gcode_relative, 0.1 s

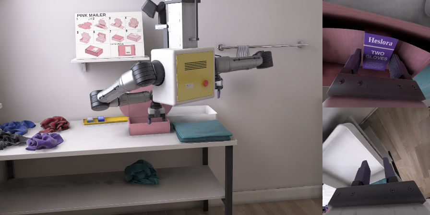R 219 -489 144, 0 0 -100, -86 -51 0, 34. L 242 -3 37, 0 0 -100, -52 -85 0, 69. Base. Camera -1405 1328 591, 75 -63 -21, -64 -76 -3

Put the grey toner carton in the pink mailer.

T2 G91 G1 X-0.2 Y-0.1 Z3.7
